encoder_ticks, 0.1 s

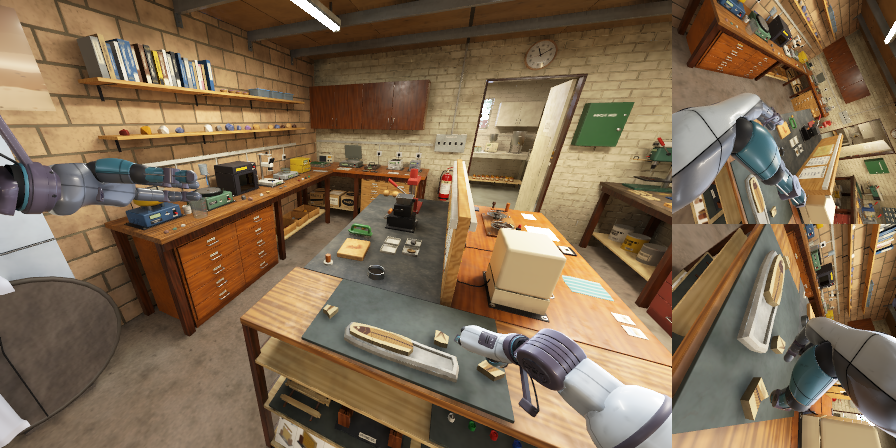R joints 26 53 -27 114 36 -52 -24, 672 -336 88, 49 -35 -80, 61 79 2, 38, tips 21 18 153, 22 98 154, 9 55 93. L joints 30 58 24 136 71 -78 120, 532 336 592, 55 -82 -14, -75 -57 35, 119, tips 21 14 152, 30 -130 154, 6 -130 154. Torso joints 563. Camera 127 11 699, 91 11 -39, 12 -99 0
2345,2657,1746,3341,2459,1457,1769,38,21,18,153,22,98,154,9,55,93,2388,2706,2315,3590,2860,1161,3416,119,21,14,152,30,-130,154,6,-130,154,563

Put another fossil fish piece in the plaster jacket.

2319,2604,1786,3353,2295,1346,1922,38,21,18,153,22,98,154,9,54,92,2389,2707,2315,3590,2860,1161,3416,119,21,13,152,30,-130,154,6,-130,154,563
